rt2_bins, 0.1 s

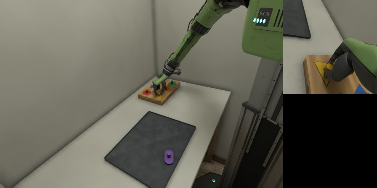R 134 -576 55, 6 2 -100, 99 -8 6, 7, tips 15 32 124, 16 63 125, 7 45 63, -10 42 56. Base. Camera 550 264 632, -28 -81 -52, -92 38 -9

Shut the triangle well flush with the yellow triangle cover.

0 128 128 128 128 128 128 222 128 128 128 128 128 128 128 128 130 128 128 129 128 128 128
